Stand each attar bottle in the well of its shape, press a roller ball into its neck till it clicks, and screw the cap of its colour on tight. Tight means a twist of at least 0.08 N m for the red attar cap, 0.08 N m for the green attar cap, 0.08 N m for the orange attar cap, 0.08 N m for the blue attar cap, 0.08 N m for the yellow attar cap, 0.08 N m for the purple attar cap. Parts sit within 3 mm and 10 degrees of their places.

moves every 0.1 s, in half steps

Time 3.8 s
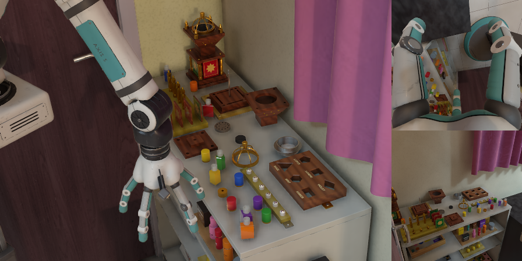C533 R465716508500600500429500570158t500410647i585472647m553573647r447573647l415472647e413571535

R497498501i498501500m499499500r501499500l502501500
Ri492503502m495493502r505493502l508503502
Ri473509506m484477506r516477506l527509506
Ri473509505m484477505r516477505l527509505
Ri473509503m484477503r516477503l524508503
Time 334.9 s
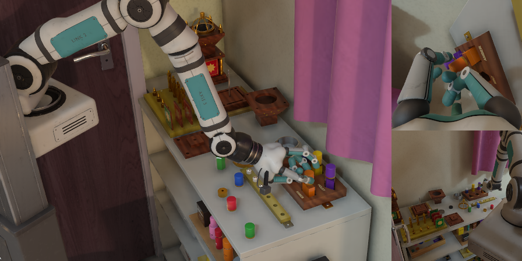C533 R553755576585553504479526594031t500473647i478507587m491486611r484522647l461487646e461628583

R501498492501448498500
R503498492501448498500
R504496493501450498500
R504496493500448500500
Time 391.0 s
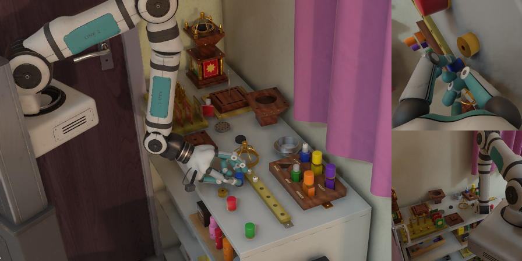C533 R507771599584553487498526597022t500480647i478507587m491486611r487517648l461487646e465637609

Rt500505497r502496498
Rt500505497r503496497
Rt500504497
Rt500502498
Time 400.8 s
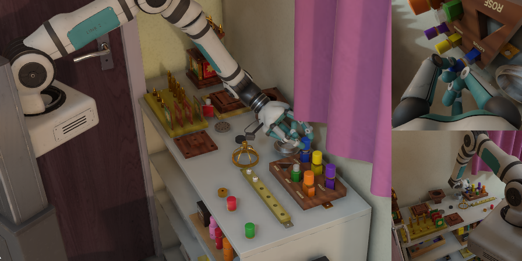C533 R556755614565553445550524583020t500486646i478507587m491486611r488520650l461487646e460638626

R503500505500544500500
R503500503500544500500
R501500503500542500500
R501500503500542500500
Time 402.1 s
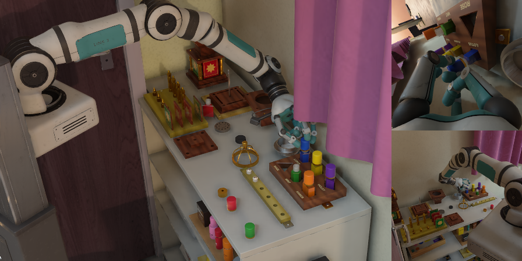C533 R557755615532553421583524550026t500480645i478507587m491486611r484521650l461487646e463659631

Rt500492499r496503499
Rt500493501r499504499
R498498499t500496501r502502498
Rr503499498
Rt500500501
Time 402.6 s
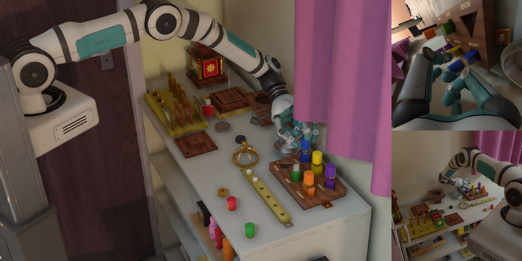C533 R557755615532553421583524550032t500473646i478507587m491486611r483522647l461487646e463659631

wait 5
R499498497
R501498498
hold
R499498497
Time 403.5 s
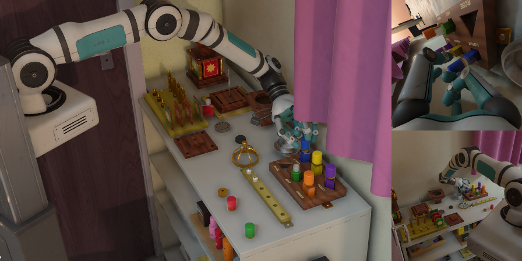C533 R557755615532553421583524550031t500473647i478507587m491486611r484522647l461487646e463659631

hold
hold
R496498499500490500500
R494498498500478500500
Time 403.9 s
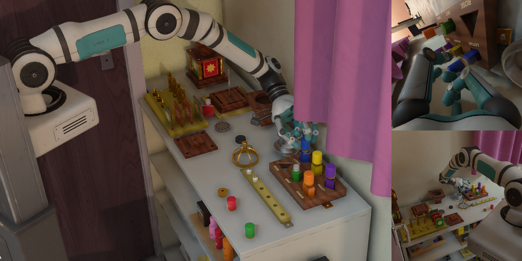C533 R557755615534553422582524552031t500473647i478507587m491486611r484522647l461487646e463657631

R495496496500464500500
R493496496500454500500
R491496495499448502500
R491498495497446501500
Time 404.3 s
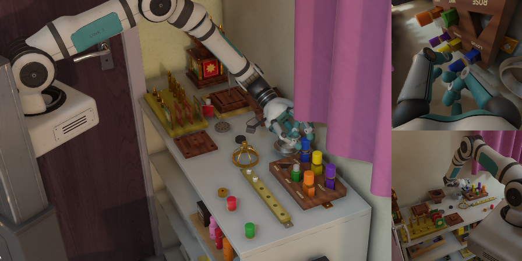C533 R557755615557553437561525575031t500473647i478507587m491486611r484522647l461487646e461643629

R494498494497448501500
R494498492499448502500
R496496492500450500500
R496498492500452500500
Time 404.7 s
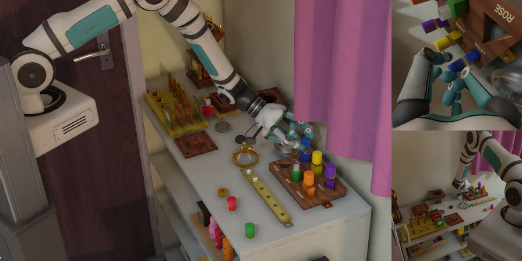C533 R556755614576553462528526592031t500473647i478507587m491486611r484522647l461487646e460633621

R498498493500452500500
R498498493500450500500
R499498491500450500500
R499498491500452500500
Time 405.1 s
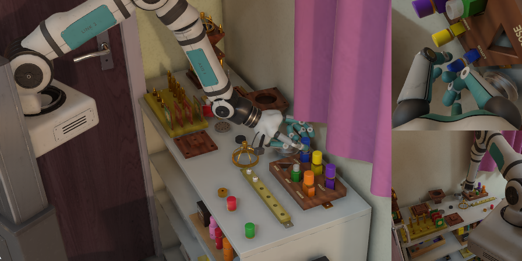C533 R556755613584553491494527596031t500473647i478507587m491486611r484522647l461487646e461629611

R501496492501452498500
R503496492503450499500
R502498494502450501500
R503496492500450500500
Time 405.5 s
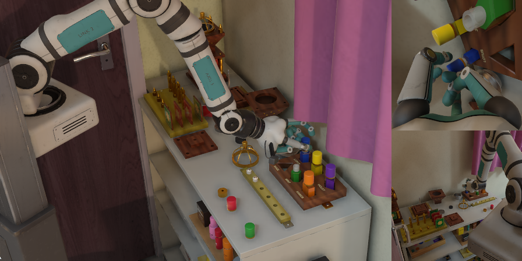C533 R556755613582553521460526588031t500473647i478507587m491486611r484522647l461487646e462629598

R504496493501450498500
R504496493501450498500
R504496495501452498500
R506496496501450498500
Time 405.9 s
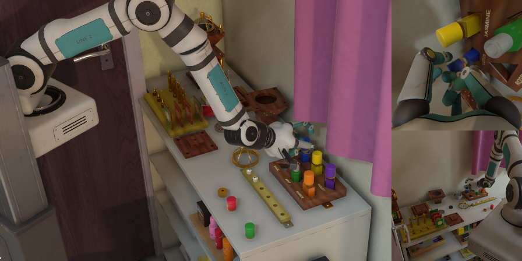C533 R557755612570553549432526569031t500473647i478507587m491486611r484522647l461487646e464633587

R506498496501446498500
R506498496503446497500
R504498495508448496500
R501500496508456496500
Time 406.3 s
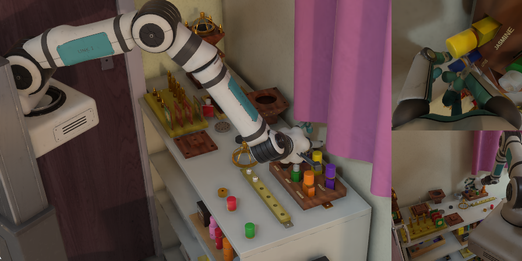C533 R558755612547550573412526539031t500473647i478507587m491486611r484522647l461487646e466644578

R499500497506468496500
R498498499503482497500
hold
hold
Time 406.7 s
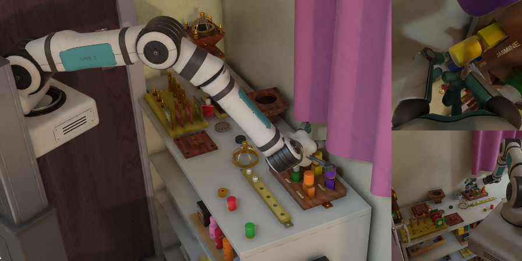C533 R558755612536547581407527525031t500473647i478507587m491486611r484522647l461487646e468651576

hold
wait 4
Rt500511500r506492500
hold
hold
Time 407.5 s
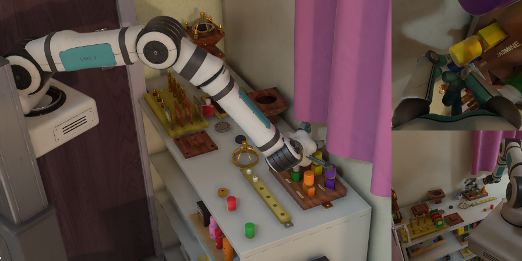C533 R558755612536547580407527525023t500480647i478507587m491486611r487517648l461487646e468651576

Rt500505499r505494498
R497498501t500507498r508490496
Rt500510496r509487494
Rt500512494r509486493
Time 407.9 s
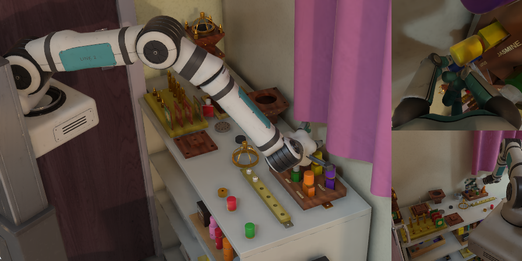C533 R558755612536547580407527525021t500482648i478507587m491486611r489517649l461487646e468650576

Rt500514492r510483490
Rt500515490
hold
hold
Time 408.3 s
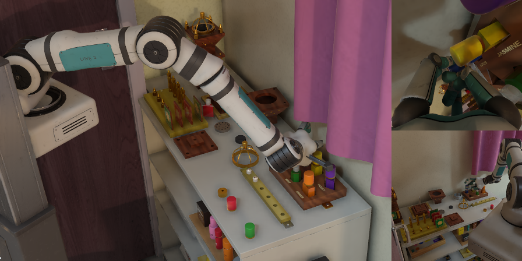C533 R558755612536547581407527525020t500484646i478507587m491486611r489518649l461487646e468651576

hold
R496498501499510502500
R493498502497520501500
R492496504493530502500
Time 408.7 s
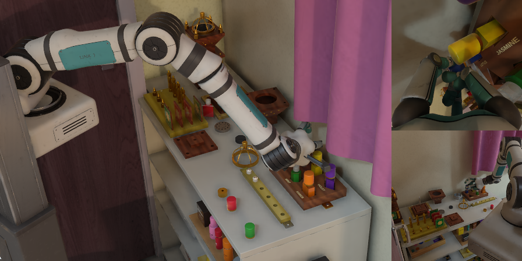C533 R558755612541548577409526532020t500484646i478507587m491486611r488518649l461487646e467647577

R492496506492538504500
R490496505494544504500t500499502r504491495
R490498505495546503500t500498503r504488493
R492498504497544501500t500498503r504485492
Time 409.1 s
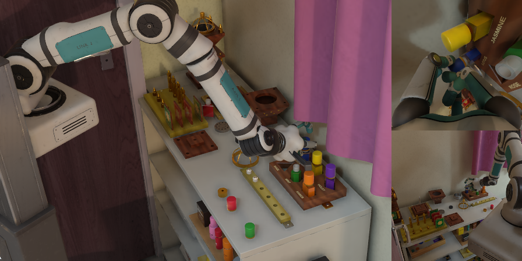C533 R557755612561553559422526557021t500480649i478507587m491486611r489516648l461487646e464636583

R494498506500544500500t500504500r505484491
R494498504500546500500t500510496r506484491
R494498504500546500500t500517490r507487492
R494498504500546500500
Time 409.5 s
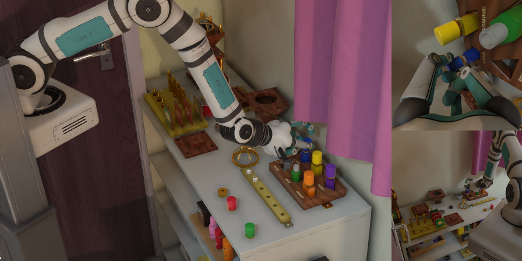C533 R556755613577553536445526579020t500477651i478507587m491486611r491511645l461487646e463630592

R496498507500546500500t500509494r499503502
R496498505498546499500t500513492r498503503
R496498505498546499500t500516490r498501503
R498498506500546500500t500517490r501496500
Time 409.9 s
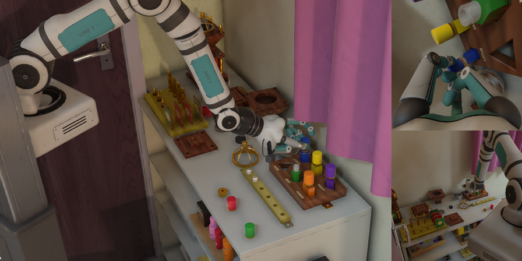C533 R556755613584553509474526593021t500485645i478507587m491486611r487520650l461487646e462629604

R498498506500546500500t500514493r506488496
R500498506500546500500t500508497r508485494
R500498506499546497500
R500498506499546497500
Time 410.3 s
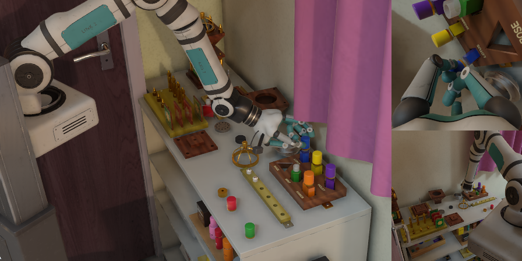C533 R556755614583553480506526596019t500490643i478507587m491486611r485522652l461487646e460630615

R502498507500546500500
R504498508500546500500
R504498506500546500500
R503498505500546500500
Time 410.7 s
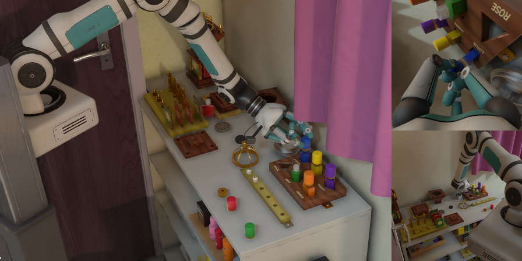C533 R556755615571553454537526589020t500490644i478507587m491486611r485521652l461487646e460636624

R504498506501546498500
R505498504501546498500
R506498502500546500500
R505498504500546500500
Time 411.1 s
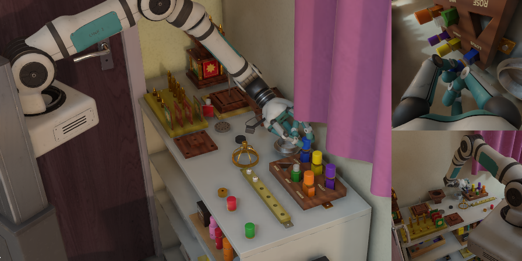C533 R556755615552553433565526571019t500490644i478507587m491486611r485521652l461487646e461646630

R505500504500544500500
R504500501500536500500
R503500499500526500500
R501498498501514498500
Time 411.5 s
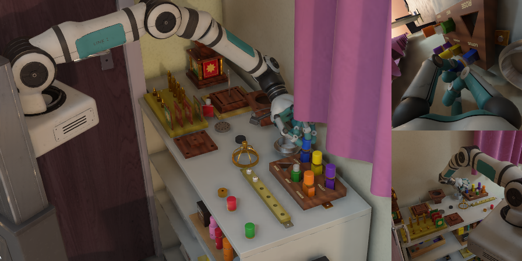C533 R557755616532553422582527552020t500490644i478507587m491486611r485521652l461487646e463659632

hold
hold
hold
hold
R499500496
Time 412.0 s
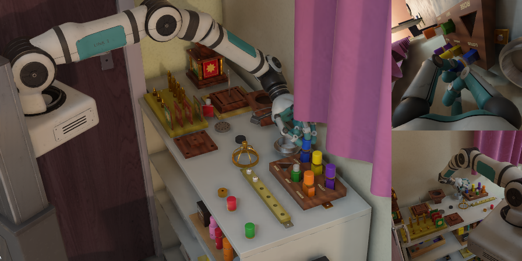C533 R557755616531553421583526550019t500490644i478507587m491486611r485521652l461487646e463660632

hold
R499500496
hold
hold
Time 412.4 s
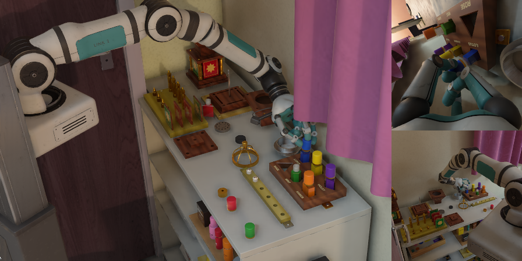C533 R557755616531553421583526550019t500490644i478507587m491486611r485521652l461487646e463660632

hold
Rt500487498r494507499
hold
Rt500487497
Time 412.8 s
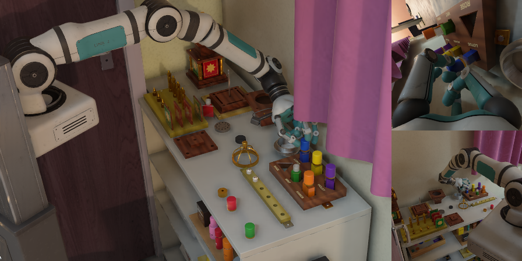C533 R557756615531553421583526550030t500479642i478507587m491486611r481526651l461487646e463660631

Rt500490501r498503498
Rt500496504r503497497
Rt500499505r504495496
Rr504495497
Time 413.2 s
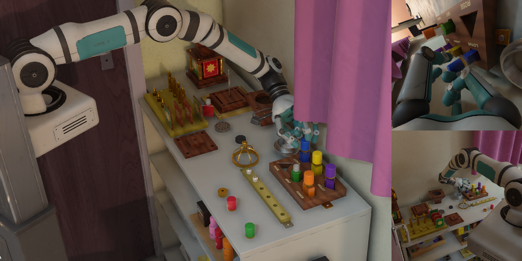C533 R557755615531553421583526550032t500473646i478507587m491486611r483524647l461487646e463660631

Rr502497499
hold
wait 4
R497498501
hold
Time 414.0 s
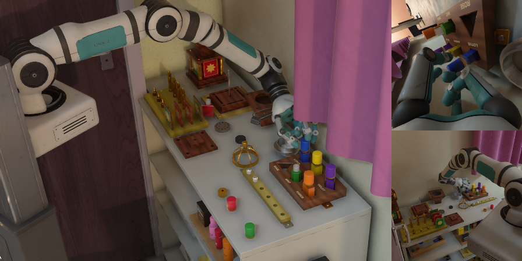C533 R557755616531553421583526550031t500474646i478507587m491486611r484522647l461487646e463660632

hold
hold
R497496497500490500500
R495496496498478499500
R494496494498464499500
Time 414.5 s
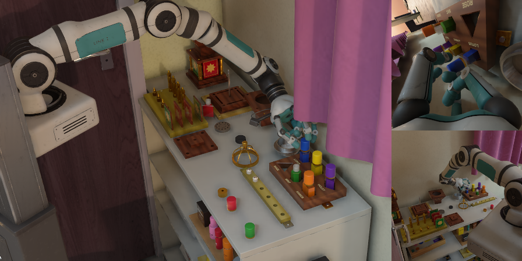C533 R557755615537553423579526556031t500474646i478507587m491486611r484522647l461487646e463656631

R492496493500452500500
R492496493500448500500
R492496493500448500500
R494498492500448500500
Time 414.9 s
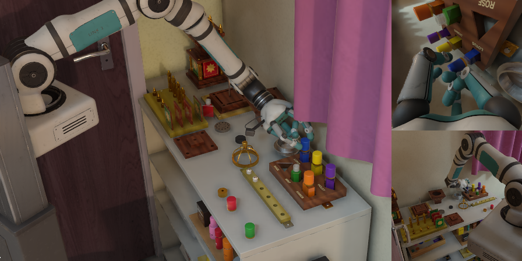C533 R556755615563552442553526581030t500474646i478507587m491486611r484522647l461487646e461641628

R494496492500448500500
R494498492500448500500
R497496491500450500500
R499498491500450500500
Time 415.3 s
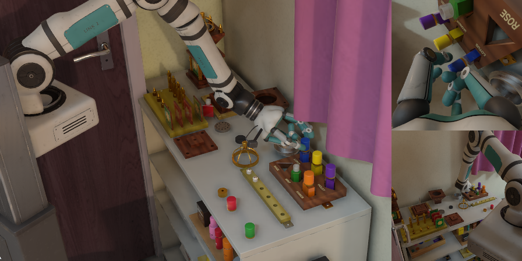C533 R556755614579552469519527594030t500474646i478507587m491486611r484522647l461487646e460632619

R498498493500450500500
R498498493500450500500
R501498492500452500500
R503496492500452500500
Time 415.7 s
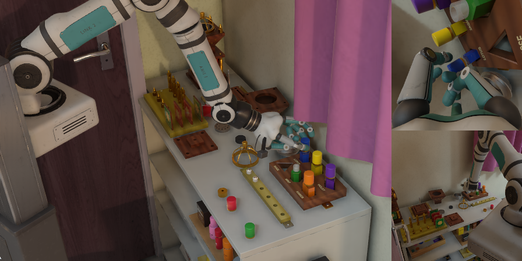C533 R556755613585553499484527595030t500474646i478507587m491486611r484522647l461487646e461629607

R503496492503450499500
R503496492503450499500
R503496492501450498500
R504496495501450498500
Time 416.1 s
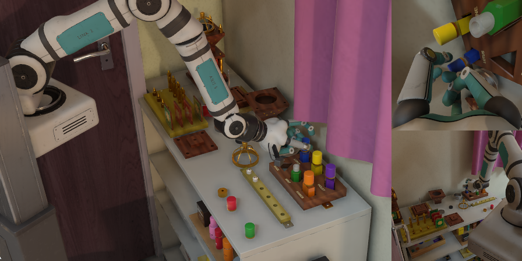C533 R556755612580553529452527583030t500474646i478507587m491486611r484522647l461487646e463630594

R504498495500452500500
R506496494500452500500
R506496494501448498500
R506496496503446499500
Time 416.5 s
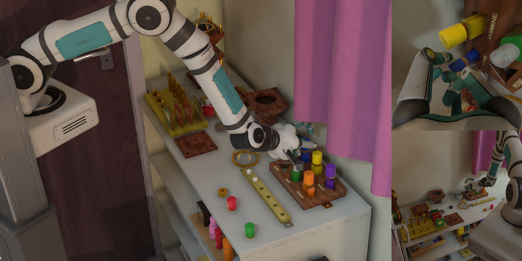C533 R557755612564553556425527561030t500474646i478507587m491486611r484522647l461487646e464635584

R506498496503446497500
R503498497506448494500
R499500496508458494500
R499500497508470496500
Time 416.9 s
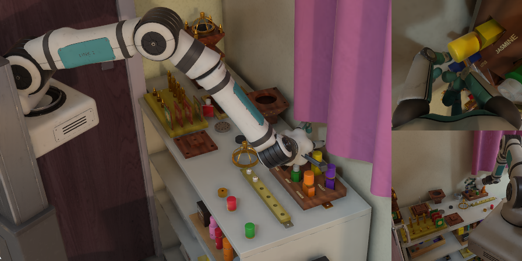C533 R558755611541548577409527531030t500474646i478507587m491486611r484522647l461487646e467647577

R498498499503484499500
hold
hold
hold
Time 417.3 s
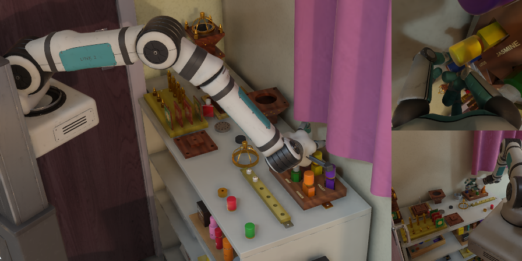C533 R558755611536547580407527525030t500474646i478507587m491486611r484522647l461487646e468651576

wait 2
Rt500510500r506492500
hold
Rt500508500
Rt500505500r504494498
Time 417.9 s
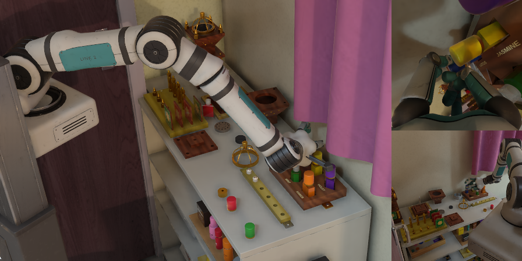C533 R558755611536547580407527525022t500481648i478507587m491486611r488517648l461487646e468650576

Rt500507499r507491496
Rt500510497r509487494
Rt500512495r509486493
Rt500513493r510484491
Rt500514491r509482490
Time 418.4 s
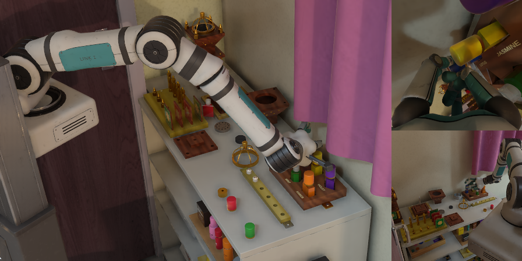C533 R558755611536547581407527525020t500483648i478507587m491486611r489518649l461487646e468650576

hold
hold
hold
R497498501500508500500
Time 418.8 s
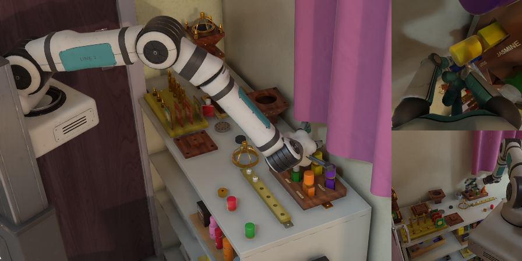C533 R558755611536547580407527526020t500484647i478507587m491486611r488517649l461487646e468651576

R495498503497520501500
R492496504493530502500
R492496506492538504500
R492498506494544504500t500499500r504492495
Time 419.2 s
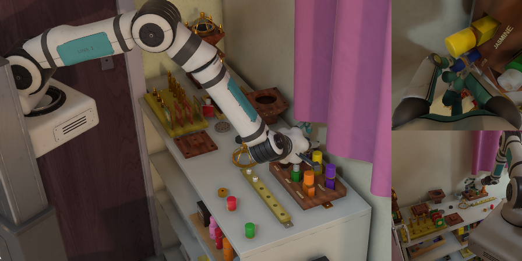C533 R557755612553551568416527547020t500484647i478507587m491486611r488518649l461487646e466641579

R492498506497546503500r504490494
R492498504497544501500r505488493
R494498506498544499500t500505498r506486492
R494498506498546499500t500511496r507486491
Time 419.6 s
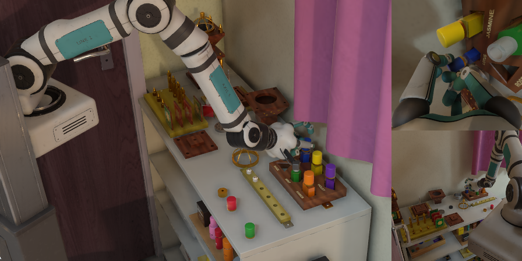C533 R557755613572553546435527571021t500478649i478507587m491486611r490513646l461487646e464633587

R494498506500546500500t500516493r508486492
R494498504500546500500
R496498505500546500500t500507497r500499501
R496498505500546500500t500509495
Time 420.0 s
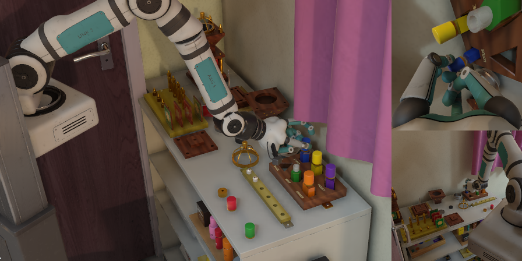C533 R556755613583553520462526589021t500480648i478507587m491486611r489516648l461487646e462629597

R496498505500546500500t500512492r501495499
R498498506498546499500t500514491r503491497
R500498506498546499500t500514491r505486494
R500498506501546498500r508481490
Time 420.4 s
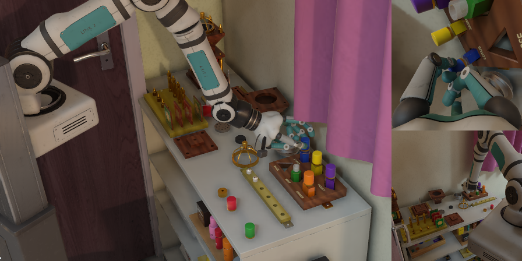C533 R556755614584553491493527596020t500487644i478507587m491486611r486519650l461487646e461629609

R500498506501546498500
R502498507500546500500
R502498507500546500500
R502496507498546499500
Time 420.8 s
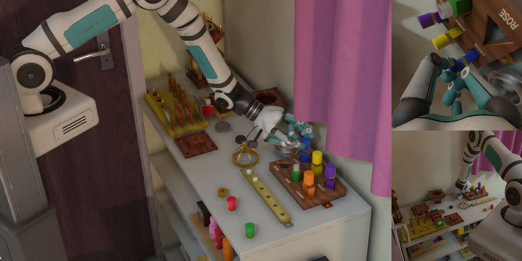C533 R556755614577553464525526593020t500486644i478507587m491486611r486518650l461487646e460633620

R504496506499548497500t500495505
R506498506501548498500t500493506
R504498506500546500500t500493506
R503498503500546500500t500502501
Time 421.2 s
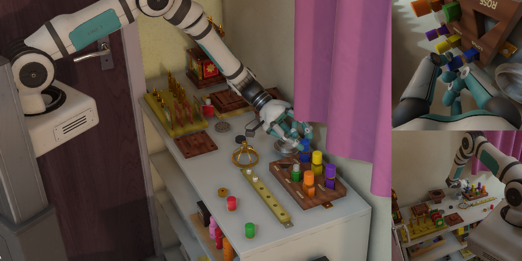C533 R556755616560553440555527579022t500474652i478507587m491486611r490510646l461487646e461641628

R504498501500546500500t500512495r506489493
R502500501500546500500t500520489
R502500501500544500500
R501500503500536500500t500513491
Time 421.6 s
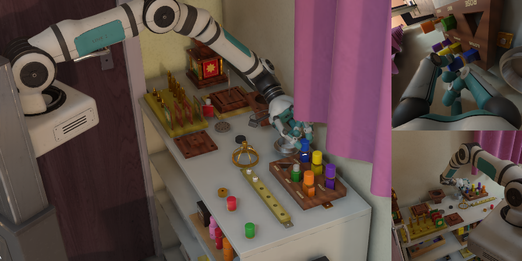C533 R557755616537553424578527557020t500479649i478507587m491486611r489513647l461487646e463654631

R502500501500526500500t500514489
Rt500516487
R499498497501504498500t500521486
Rt500522487
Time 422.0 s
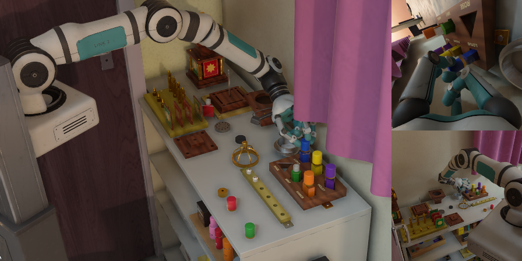C533 R557756616531553421583527550020t500485643i478507587m491486611r486517649l461487646e463661632

Rt500522491
hold
hold
Rt500488498r494507499
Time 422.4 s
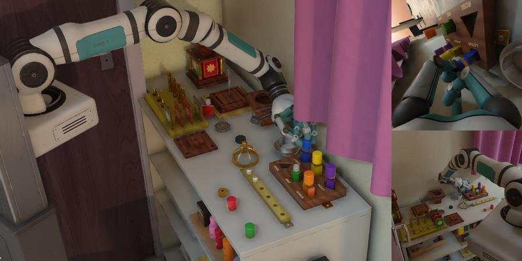C533 R557755616531553421583527550019t500491644i478507587m491486611r485522651l461487646e463661632

Rr493506499
Rt500487498r493506499
R499496497t500490499r498502497
Rt500495503r504496497
